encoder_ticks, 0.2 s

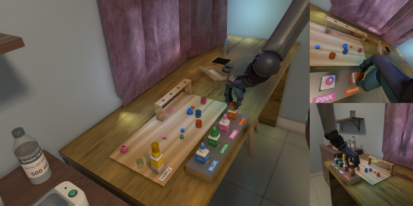R joints 62 60 43 134 33 -52 -47, 405 -133 106, 1 1 -100, 83 -56 0, 20, tips 14 27 124, 24 61 126, 6 63 125, -10 43 56, -22 42 51. Torso joints 762. Base. Camera 157 647 635, 54 -65 -54, -81 -59 -9
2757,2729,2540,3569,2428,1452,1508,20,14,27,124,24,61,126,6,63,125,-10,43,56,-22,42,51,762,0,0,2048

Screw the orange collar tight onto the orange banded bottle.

2656,2779,2608,3510,2738,1225,1694,5,16,41,120,22,53,123,6,58,123,-11,42,56,-22,42,50,760,0,0,2048
